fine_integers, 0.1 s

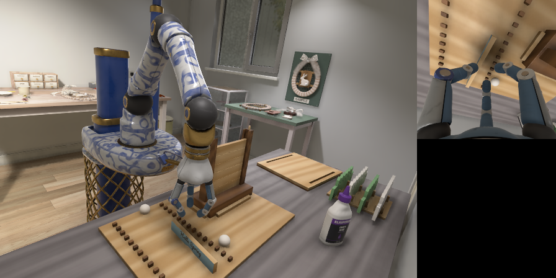R 537 -125 910, -1 0 -100, 13 99 0, 35, tips 0 -26 146, 22 13 146, -22 13 147. Base. Camera 908 -501 1277, -64 71 -31, 71 69 11
53693,-12546,91048,-2021,-31278,25,3507,0,-2608,14619,2181,1268,14648,-2184,1277,14664,0,0,0

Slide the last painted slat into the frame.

53459,-13230,89044,-1533,-31362,157,3492,0,-2592,14615,2156,1226,14603,-2147,1233,14588,8,-5,-2
